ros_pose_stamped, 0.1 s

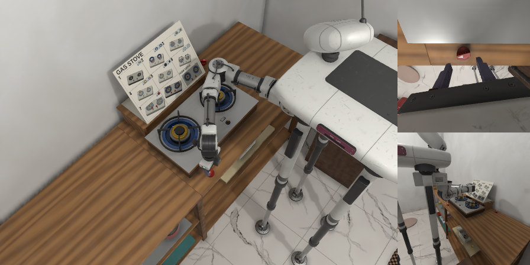R 361 383 869, 0 0 -100, 31 -95 0, 57. Base. Camera -152 835 2263, 42 -33 -85, -69 -72 -6
pose: {position: {x: 0.3608, y: 0.3834, z: 0.8688}, orientation: {x: 0.987, y: 0.158, z: -0.002, w: 0.002}}
gripper: {position: 0.0568}
base: {forward: 0.0000, left: 0.0000, turn_left: 0.000}

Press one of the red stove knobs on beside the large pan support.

pose: {position: {x: 0.3608, y: 0.3834, z: 0.8667}, orientation: {x: 0.987, y: 0.160, z: -0.002, w: 0.002}}
base: {forward: -0.0002, left: 0.0001, turn_left: 0.000}
